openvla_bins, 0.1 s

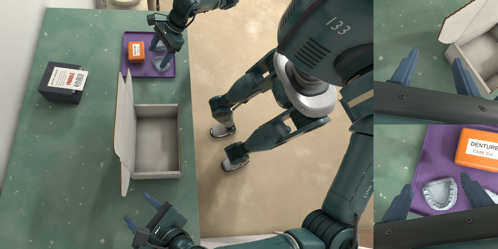R -108 -252 821, -50 54 68, -51 -81 27, 75. L -117 205 539, -64 -23 73, 62 -71 32, 54. Base. Camera 744, 8 -36 -93

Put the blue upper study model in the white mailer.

126 131 134 128 127 126 174 128 128 128 128 128 128 126 128 128 128
